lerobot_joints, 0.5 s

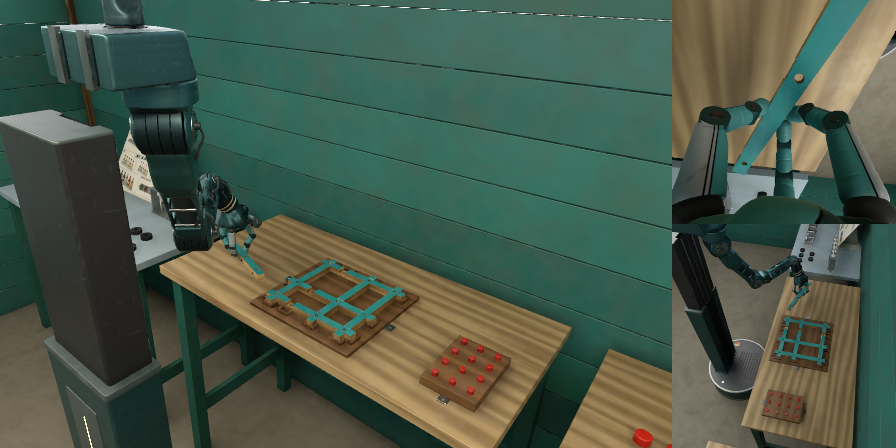R joints -44 23 79 -36 -84 -117, 452 275 82, 0 0 -100, -94 35 0, 16, tips 0 -27 153, 9 5 149, -9 5 148. Torso joints 822. Base. Camera -446 -819 836, 71 56 -43, 62 -78 2
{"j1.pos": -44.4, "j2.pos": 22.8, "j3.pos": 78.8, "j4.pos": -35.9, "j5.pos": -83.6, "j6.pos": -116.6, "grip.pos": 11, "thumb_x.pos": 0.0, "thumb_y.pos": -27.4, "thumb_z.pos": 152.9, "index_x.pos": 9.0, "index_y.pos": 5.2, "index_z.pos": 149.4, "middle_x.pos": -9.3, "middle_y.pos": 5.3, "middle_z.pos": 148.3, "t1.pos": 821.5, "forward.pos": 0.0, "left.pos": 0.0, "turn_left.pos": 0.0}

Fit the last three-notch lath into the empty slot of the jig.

{"j1.pos": -26.5, "j2.pos": 24.1, "j3.pos": 76.3, "j4.pos": -40.1, "j5.pos": -94.7, "j6.pos": -100.6, "grip.pos": 0, "thumb_x.pos": 0.0, "thumb_y.pos": 0.6, "thumb_z.pos": 138.9, "index_x.pos": 2.0, "index_y.pos": -10.8, "index_z.pos": 141.4, "middle_x.pos": -5.3, "middle_y.pos": -7.7, "middle_z.pos": 143.3, "t1.pos": 821.5, "forward.pos": 0.1, "left.pos": 0.0, "turn_left.pos": 0.0}
